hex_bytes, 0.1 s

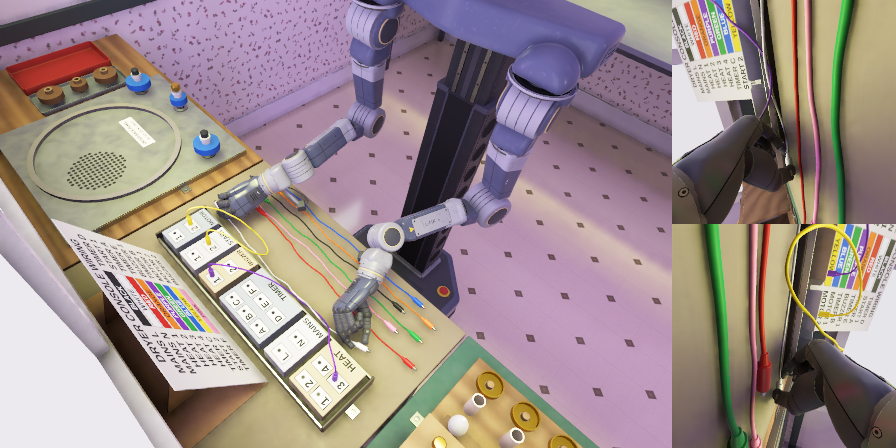R -240 909 770, -75 57 33, -43 -3 -90, 8, tips 14 31 124, 15 63 126, 6 44 74, -10 40 66, -21 39 59. L 106 909 404, 26 57 -78, 94 3 34, 8, tips 14 -31 124, 15 -63 125, 7 -44 75, -10 -40 66, -21 -39 59. Base. Camera 920, 5 78 63, 100 -7 0

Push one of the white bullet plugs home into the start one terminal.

800800800800800800E4F800800800800800800800800800800800800800800800800800800800800800E6E800800800800800800800800800800800800800800800800800800
